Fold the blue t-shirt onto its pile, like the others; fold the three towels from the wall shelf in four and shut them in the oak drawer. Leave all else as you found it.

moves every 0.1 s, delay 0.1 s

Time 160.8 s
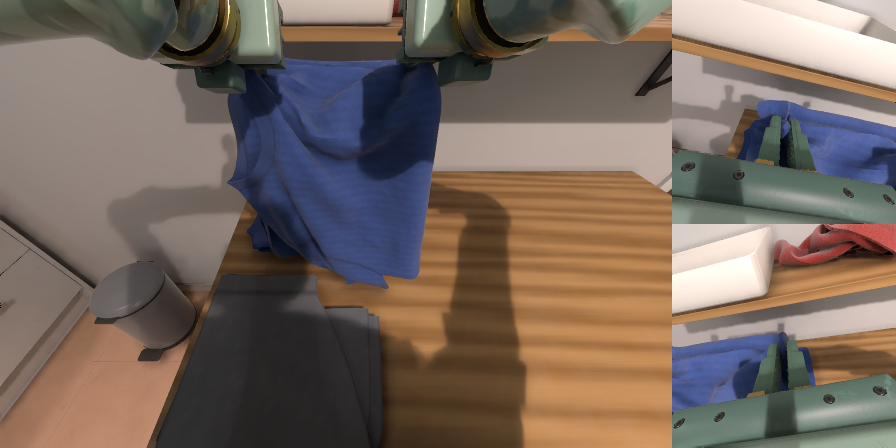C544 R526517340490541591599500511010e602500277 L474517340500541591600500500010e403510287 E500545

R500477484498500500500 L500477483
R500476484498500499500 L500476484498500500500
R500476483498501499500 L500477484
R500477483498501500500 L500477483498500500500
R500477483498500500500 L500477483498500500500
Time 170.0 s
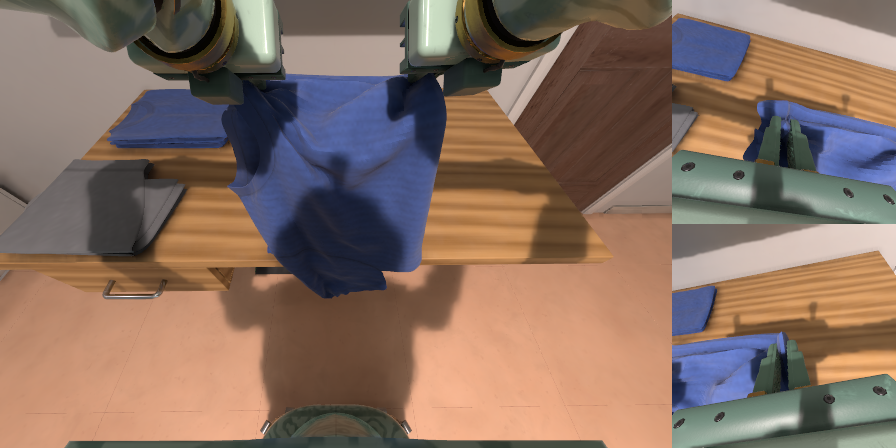C554 R526536333491562578599500511010e603504283 L474537332499562578600500501010e403504288 E500554

R499521521 L499520520
R499520520499500500500 L500521519499500500500
R500520520499500500500 L500521520498500500500
R500520520498500500500 L500520520
R500521520 L500520520499501500500
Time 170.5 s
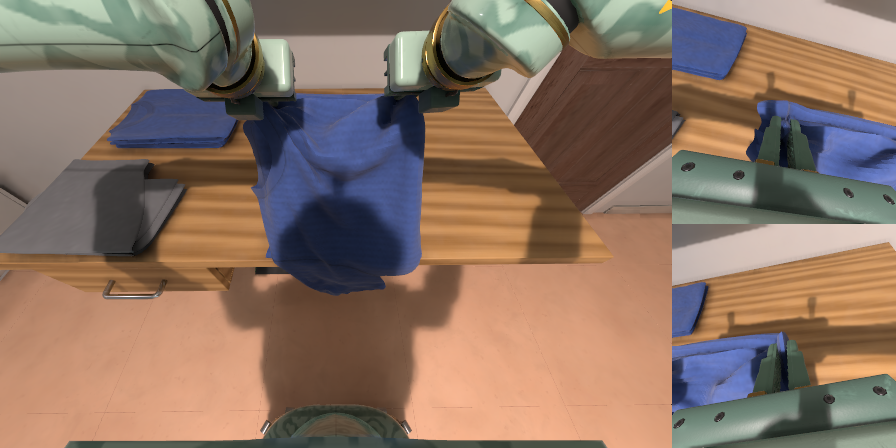C554 R526548345491565576599500511010e602512288 L474548344499565576600500501010e403516293 E500554

R500521520499501500500 L500520520499501500500
R500520521499500500500 L500521520499500500500
R500520521498500500500 L500521520499500500500
R500520520 L500520520498501500500
R500520520499500500500 L500520520
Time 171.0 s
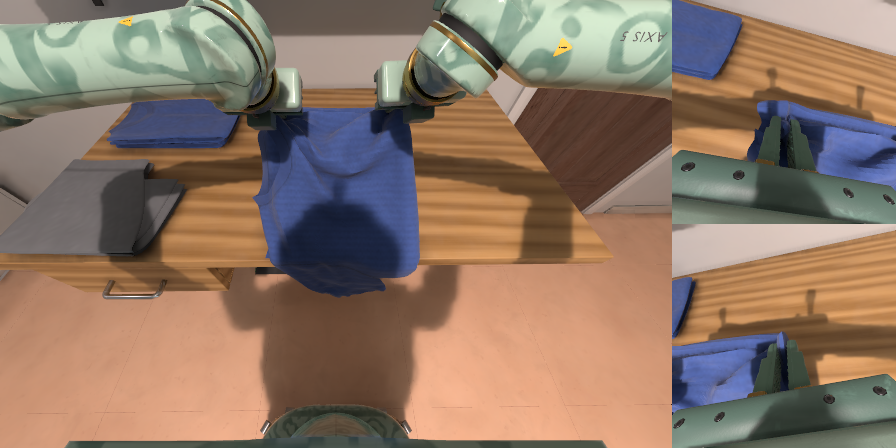C554 R526560357492567573599500511010e599520292 L474560356499567574600500501010e405526296 E500554

R500520520499500499500 L500520520499500499500
R500520520499500499500 L500520520499500499500
R500520521499500500500 L499520520499500500500
R500520521499500500500 L499520520499500500500
R500520520498500500500e490510506 L500519521499501500500
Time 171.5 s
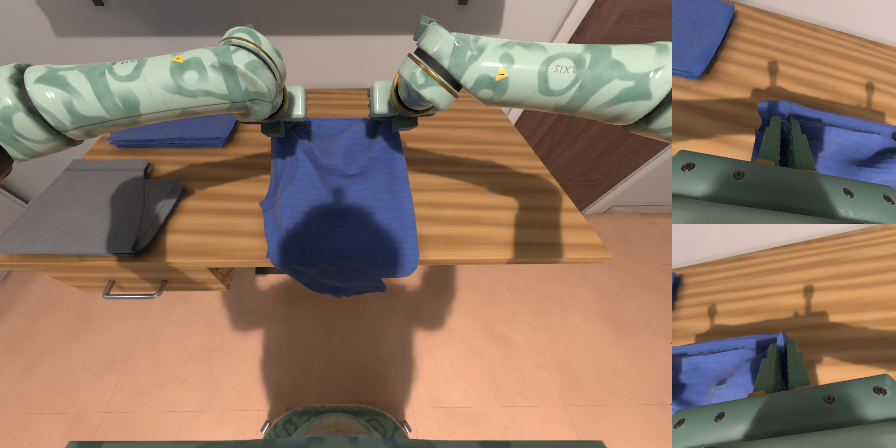C554 R526572368492569572599500511010e595528296 L474572368499569572600500502010e408534298 E500554

R500519520 L500519521498501500500
R500518521499500500500 L500519521
R500519521499500500500 L501518521499500500500
R500518521498500500500 L500518520499500500500
R500518521 L500518520499500500500
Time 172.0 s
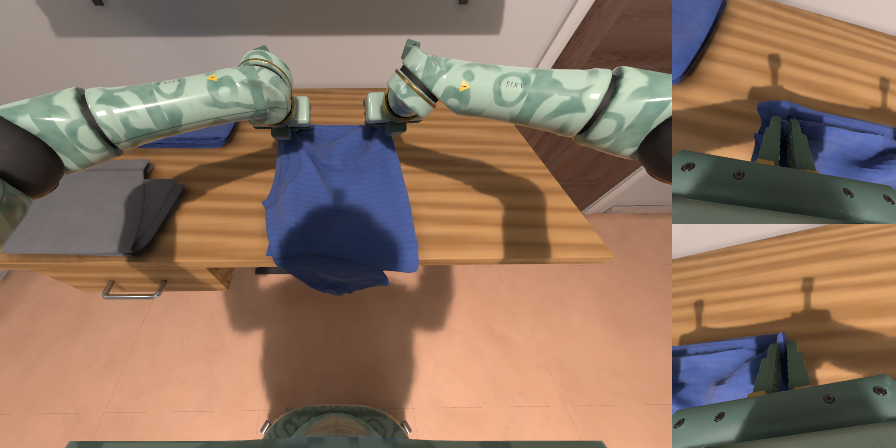C554 R526583380492572569599500511010e589535299 L474583380499572570600500501010e414541300 E500554

R500518521499500500500 L499519521499500500500
R500519521499501500500 L500518521498500500500
R499519521498500500500 L500518521
R499519521 L500518521499501499500
R500518520499500500500 L500518521499501499500
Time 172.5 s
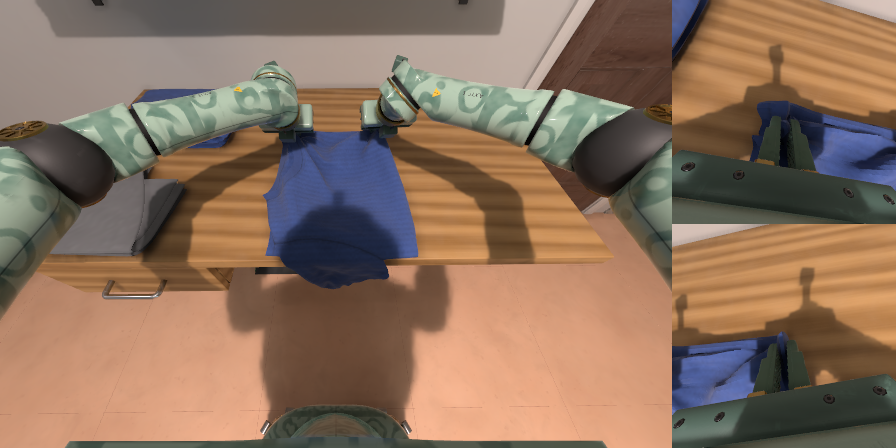C554 R526594392492574567599500511010e579542302 L473594391499574567600500501010e423546302 E500554

R500517519499501500500 L500516520499500500500
R500510512 L501509512
L501502503
hold
hold
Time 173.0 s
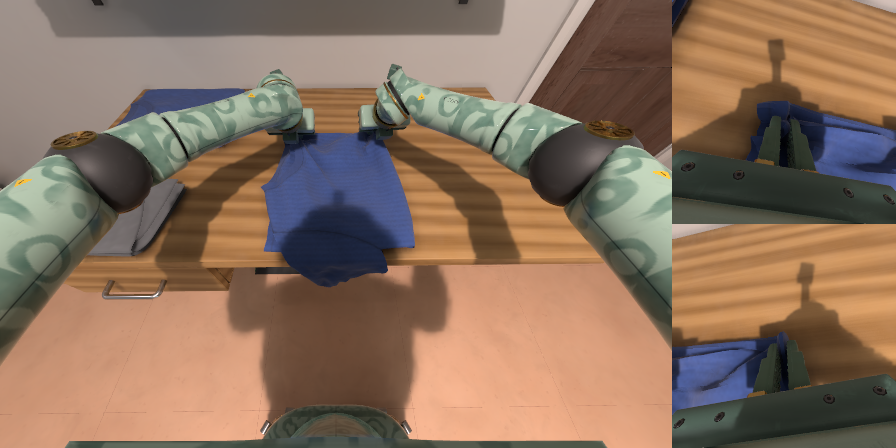C554 R526600399493575566599500511010e570547303 L473600398499575566600500501010e432550303 E500554

hold
hold
L501498500
hold
R499499500
hold
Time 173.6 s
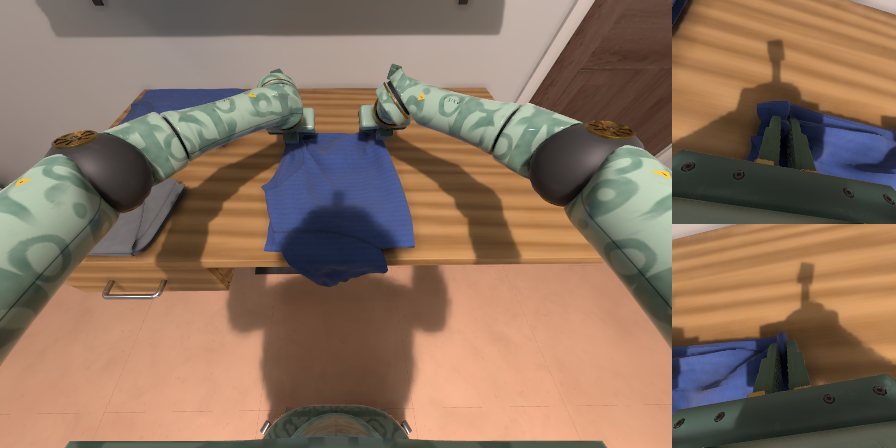C554 R526600399493575566599500511010e570547303 L474600398499575566600500501010e432550303 E500554

hold
hold
L500499500
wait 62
R500504499 L500503499
R500509499 L500508499
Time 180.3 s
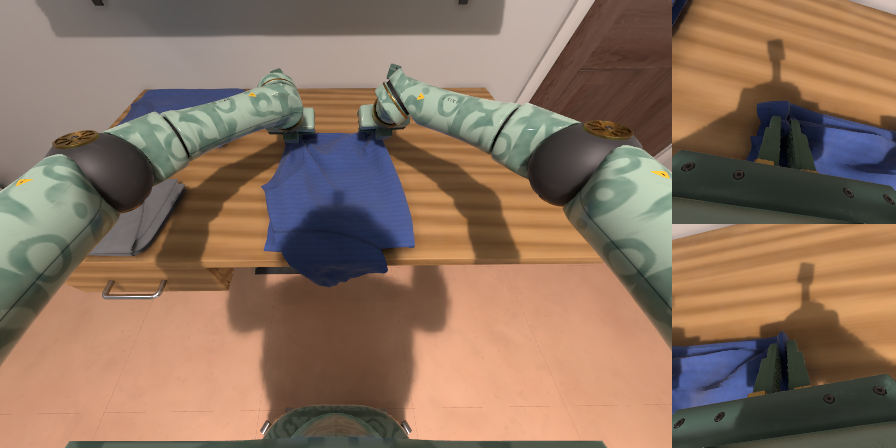C554 R525600399493575566599500511010e570547303 L474600398499575566600500501010e433550303 E500554

R500512500 L500511500
R500511500500500500507 L500510500500500500510
R502506499 L498506499
R503502500500500500510 L496502499
R503501500500500500504 L495501499
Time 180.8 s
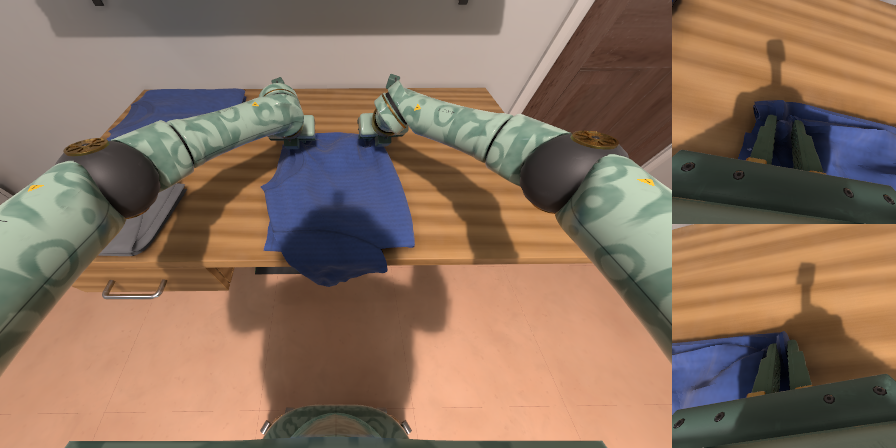C554 R526605399493575566599500511021e569550303 L473604399499575566600500501020e433552303 E500554

R502501500 L494501500500500500510
R503500500500500499506 L494501500
R504500501500500499515 L495501499500500500510
R504500501500500500500 L494501499
R503499500500500500507 L494501500499500500510
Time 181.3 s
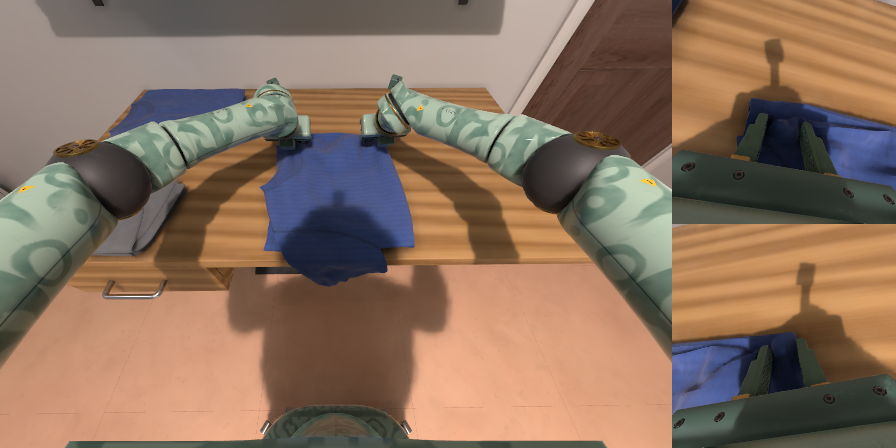C554 R528605399493575566599500511031e569550303 L471604398500575566600499501040e431552303 E500554

R503499500 L494501500
R503500500500500500508 L495501500500500501510
R503500500 L494501499
R502497500 L494500499
R502488497499500500500 L494491497499500500500
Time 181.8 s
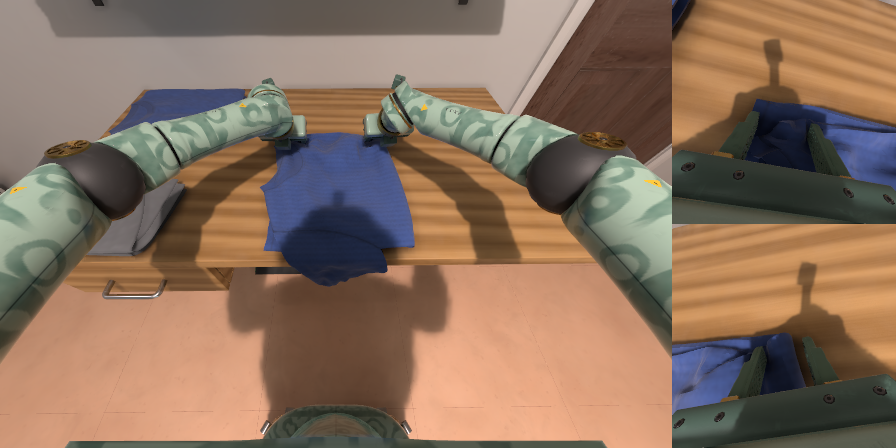C554 R529605399493575566599500511046e571550303 L468604398500575566600499501060e428552303 E500554

R502478494 L496480495
R503472492499500500500 L498473494499500501500
R503474492 L498474494498500501500
R501484496499500500500 L499484496
hold
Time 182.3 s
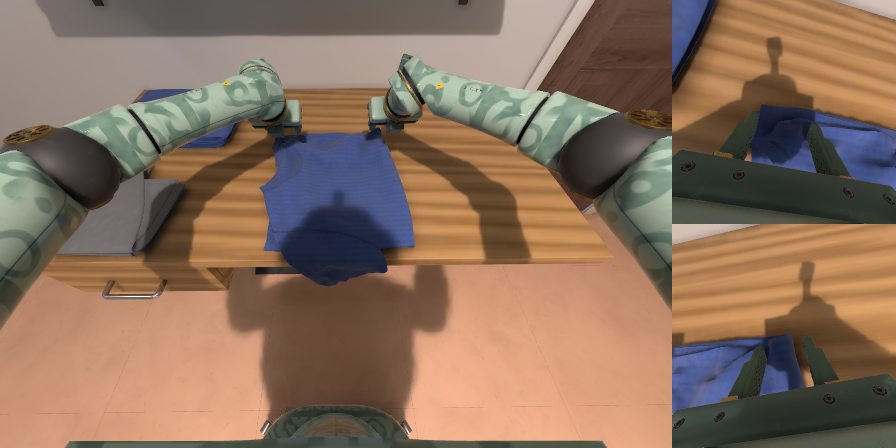C554 R531594397493576565599500511046e576544303 L466594396499576565600500501060e424548303 E500554

R500499500
hold
hold
hold
R500499499
R500499498 L500499497 B501500500
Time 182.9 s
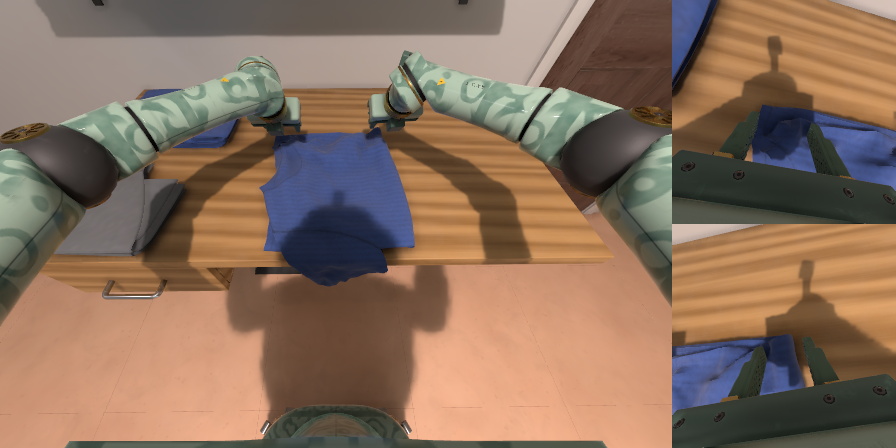C554 R531594397493576564599500511046e577543303 L466594396499577564600500501060e424547302 E500554

R500499496 L500499496 B503499500
R499500495 L499500495 B505499500
R499500493 L500500494 B506499501
R499499492 L499499492 B508499501
R499499490 L498499490e490496498 B509498501
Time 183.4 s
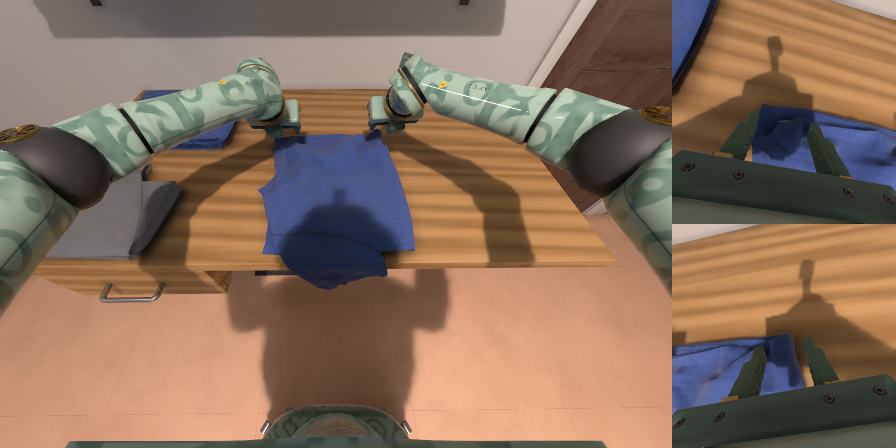C554 R530593394493576564599500511046e579543302 L466594393499577564600500501060e421547302 E500554

R499500489 L499500489 B510498500
R499500488 L499500488 B511498500
R499499487 L498499487 B513498501
R498499486 L498500486 B514498501
R498499485 L499500486 B514497501
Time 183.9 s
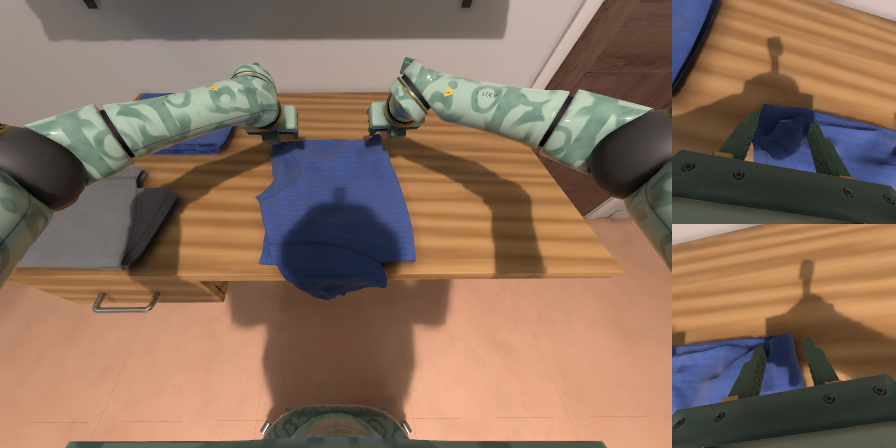C554 R530593388493576564599500511046e583542300 L465593387499576565600500501060e416546300 E500554

R499499484 L499499485 B515497501
R499499484 L499499483500501500500 B516497501
R498500484 L498500484 B516497501
R497500483e506494498 L498500484 B516497502
R499499483 L498499483 B516497502
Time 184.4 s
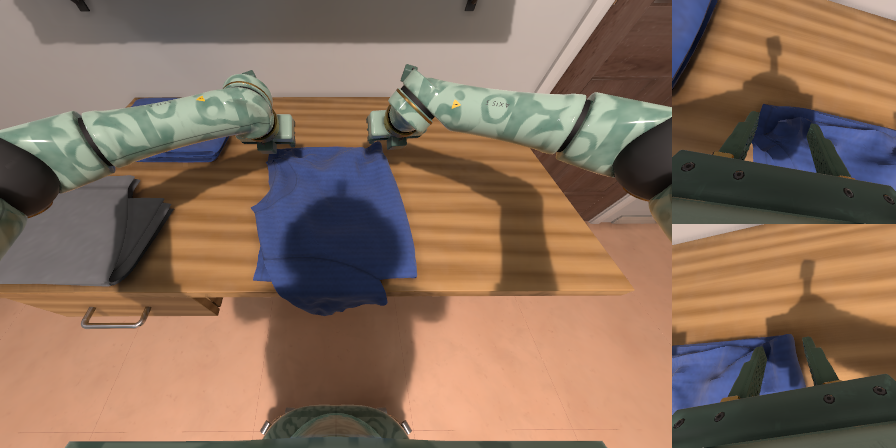C554 R529593379493576564599500511046e588541298 L464594379500576565600500500060e409546297 E500554

R499499483 L498500483 B516497501
R498500484 L498500484 B516497501
R498499484500501500500 L499499485 B515497501
R498499484 L498499485 B515497501
R498499485 L499499485 B514498501
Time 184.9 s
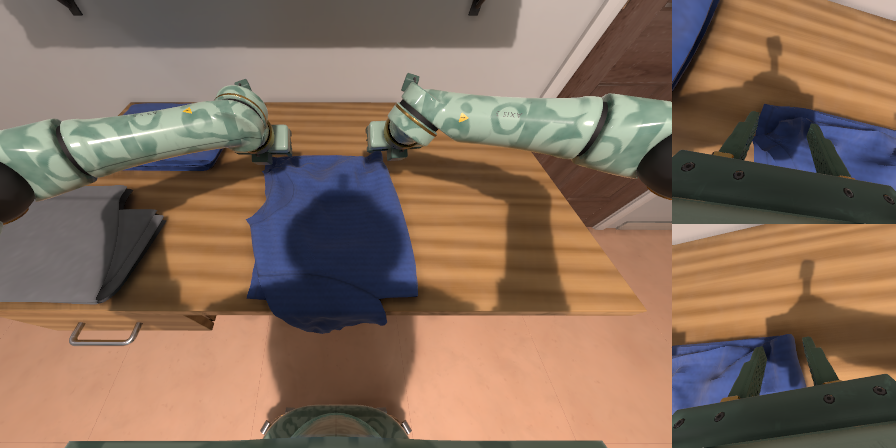C554 R528593370493576564600500510046e592539297 L463594370500576565600500500060e404546295 E500554

R498500486 L498500486 B514498501
R499500487 L498500487 B513498501
R499500488 L499499488 B512497501
R499500489 L499499490 B510498500
R499499490 L499499491 B509498500
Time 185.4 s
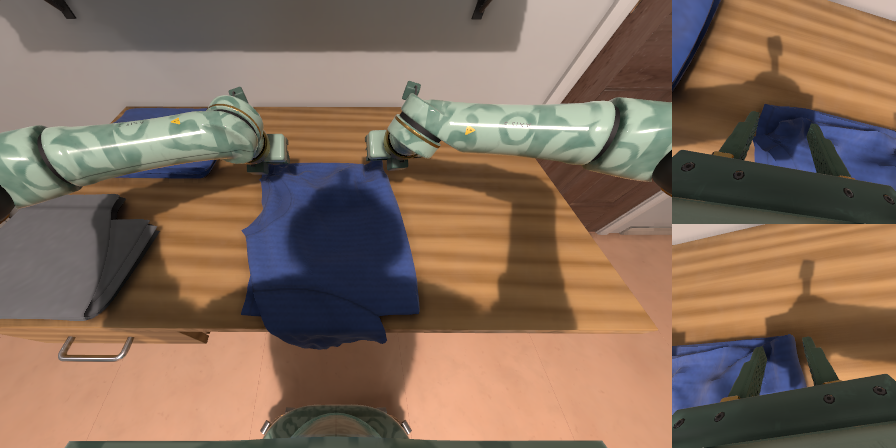C554 R527594364493576564600500510046e594538296 L463594364500576565600500500060e400546293 E500554

R499499492 L499499492500501500500 B507499501
R499499493 L499500493 B506499501
R499499494 L500500494 B505499500
L500499497 B504499500
R501500499 L500499498
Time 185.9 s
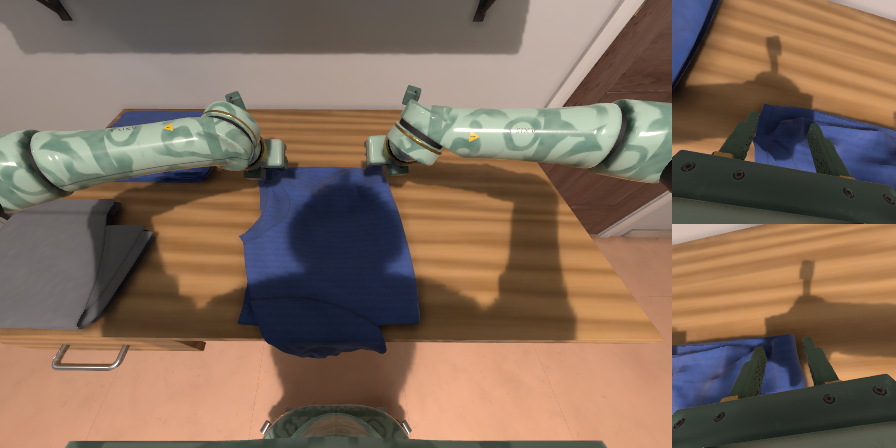C554 R527594360494576564600500510046e596538296 L462594360500576565600500500060e398546292 E500554

R500499499
hold
hold
hold
R490497485496501500500 L501500500499500500497
R481494469493502500497 L502501500499500500493
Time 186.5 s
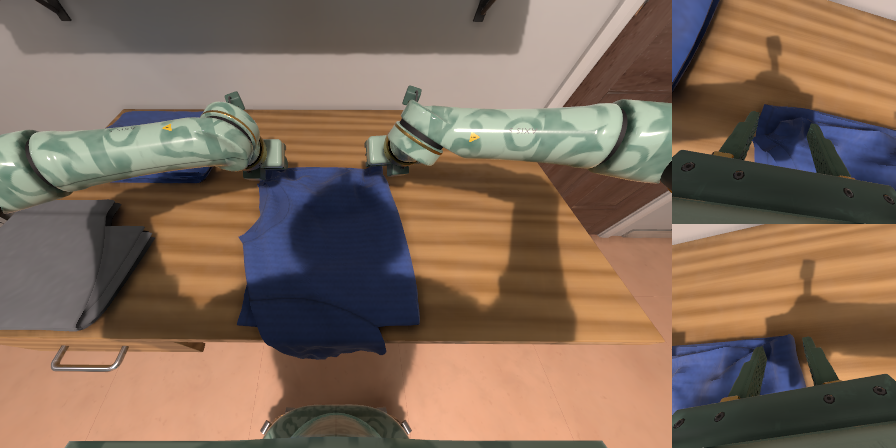C554 R527594360494576564600500510046e596538296 L462594360500576565600500500060e398546292 E500554

R477493464492502499500 L502501500499500500500
R477495464491502499500 L502501500498500500497
R477495464490502500500 L502501500498500500500
R477494464490503500497 L502501500498500500496
R477493464491503499500 L502501500498500500500
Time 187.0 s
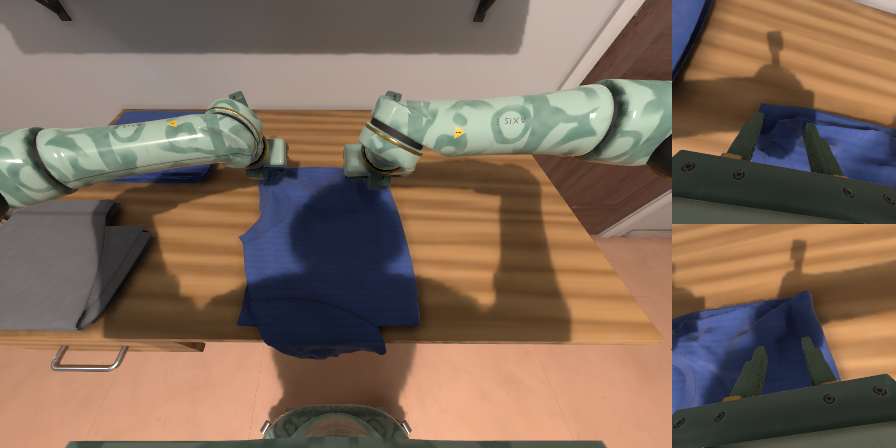C554 R515591342496585552600501506043e588533300 L463595360500578562600500499050e399546293 E500554

R477493464491502499500 L502501500498500500497
R477494464491502500500 L502502500
R478494464491502500500 L502501500498500500496
R478494464491502500500 L502501500
R476495466491502500497 L502501500499500500500
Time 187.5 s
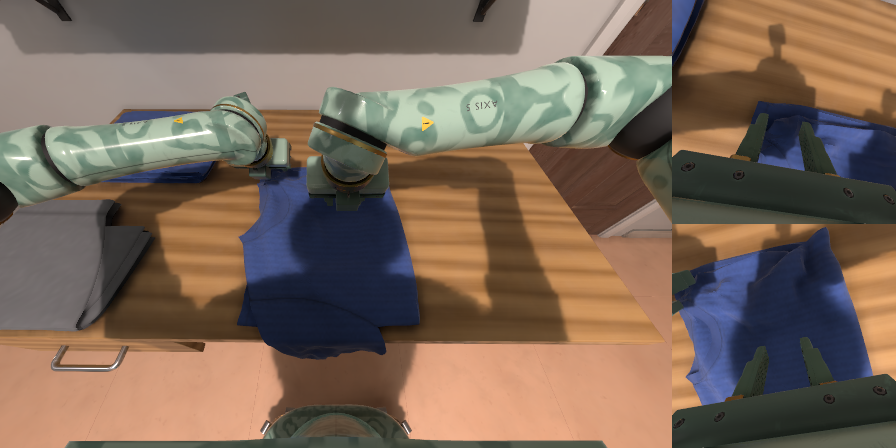C554 R503587323499593537600500501040e575529303 L464596361500581559600500499039e401546294 E500554

R471503471492501499500 L502503500499500500500
R465511477493500500500 L502503500499500500500
R463514480493500500500 L502504500
R463514480493500500500 L503504500499500500500
R462515479493500501500 L503503500
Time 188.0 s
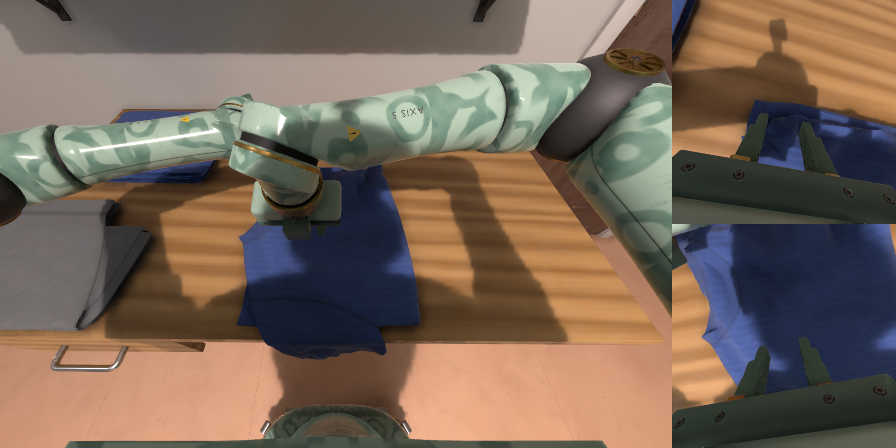C554 R486590308501597523600499499037e558532304 L465598361500582558600500500039e402546295 E500554

R463515480494500501500 L502503500
R463514480494500501500 L502504501
R465515481494500501500 L502504500499500500500
R479520488494500501500 L501504500
R493523496494500500500 L501505500
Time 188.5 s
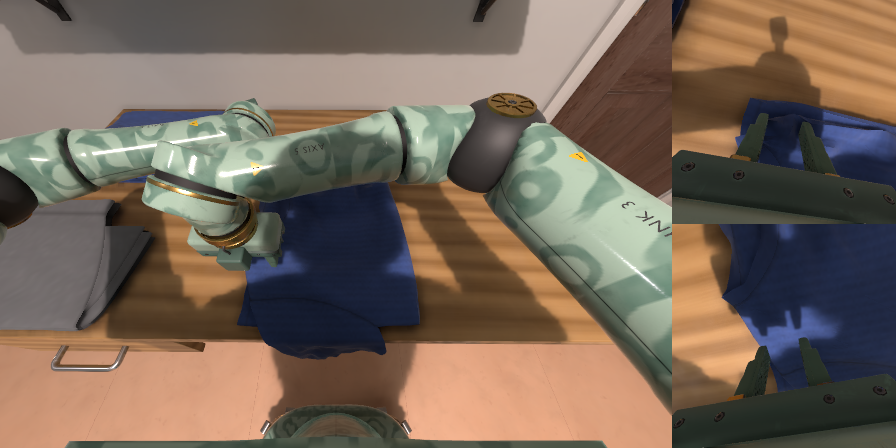C554 R466598297500599511600500499037e538540301 L467600362500583556600500500039e404547295 E500554

R500515500496500500500
R501505500 L500501499
hold
hold
hold
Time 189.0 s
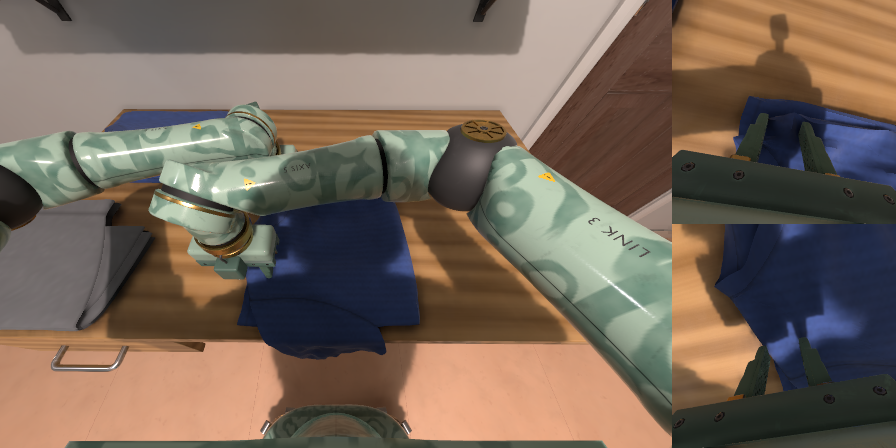C554 R464605296500600505600500499037e536545300 L467602362500583556600500500039e404548295 E500554

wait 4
R501502502 L502502499
R501505504 L503504499
R502507504 L503506499500500500497
R502506503 L503505499500500500496
R501503502500500500497 L502503499
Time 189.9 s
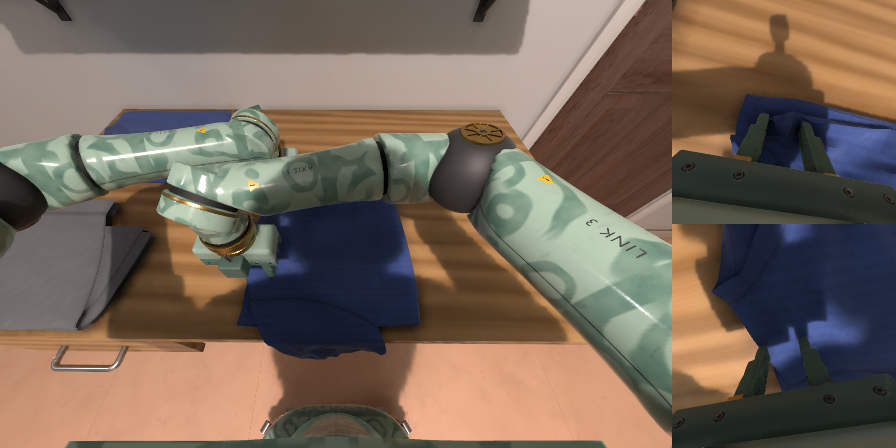C554 R465607298500600505600500499037e537546300 L468603362500583556600500500036e405549296 E500554

hold
hold
hold
L500500499500500500503
hold
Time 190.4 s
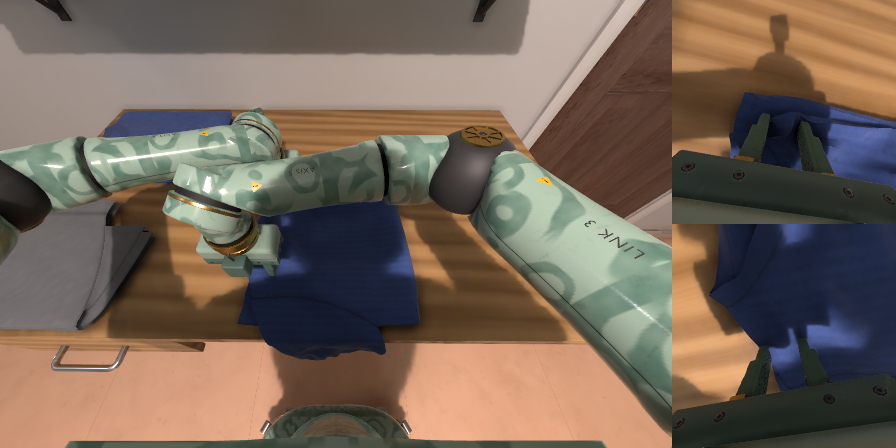C554 R465608299501600505600500499034e537546300 L468604362500583556600500500035e405550296 E500554

hold
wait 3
R501500500500500501494 L502500500500500500490
R503500500500500501490 L503500500500500500490
R504500500500500500490 L503500500500500500491
R504500499500500500490 L503500500500501500490
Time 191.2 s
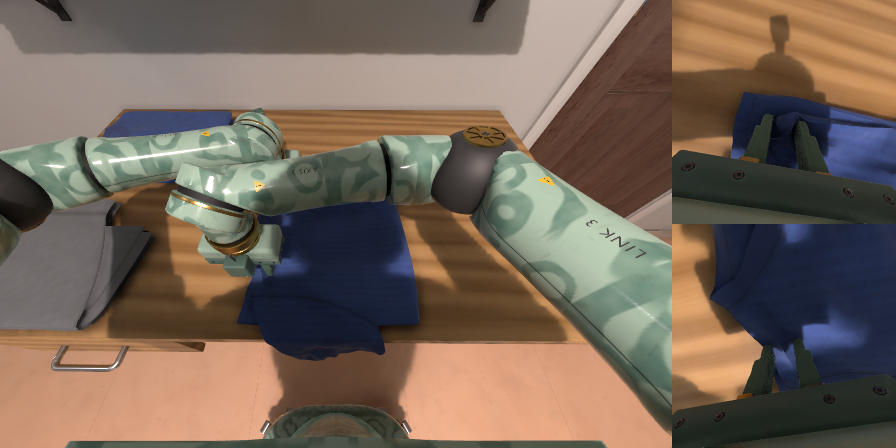C554 R465608299500600505600500499024e538547301 L469604361500583556600500500028e406550296 E500554

R503501499 L503500500500500500490
R503501500500500500493 L503500500500500500491
R504500500 L503500500500500500495
R504500500 L503500500500500500494
R504500500 L503500500500500500495
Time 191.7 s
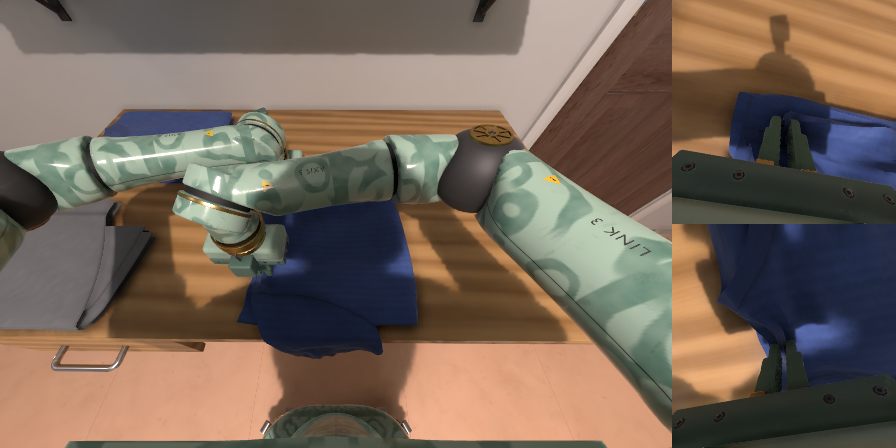C554 R467608299500600505600500499007e540547301 L470604362501583556600500499010e407550296 E500554

R503500500 L502500499
hold
R502499499 L502499500
R506492499 L506493500
R510484499 L509486500
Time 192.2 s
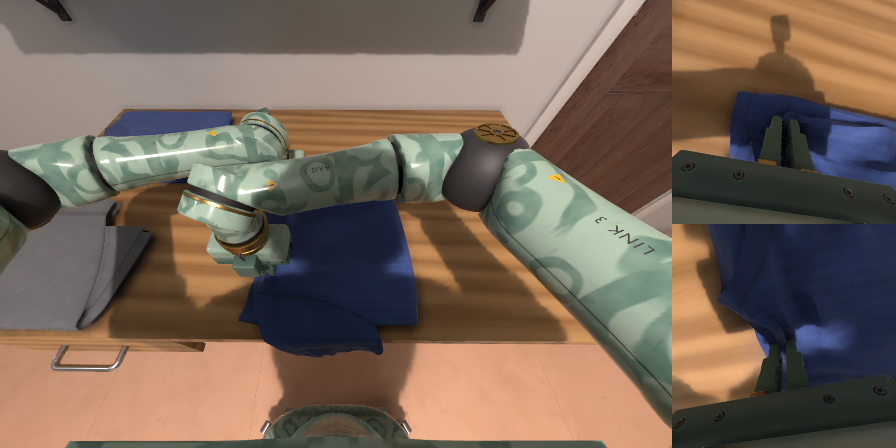C554 R469608299500600505600500499007e541546302 L471604361501583556600500499008e408550297 E500554

R511480500 L511481500
R511480500 L512481499e509495504
R511480499 L512481500e510501504
R511481499 L511483500e509504503
R507489499 L506489500e506503502
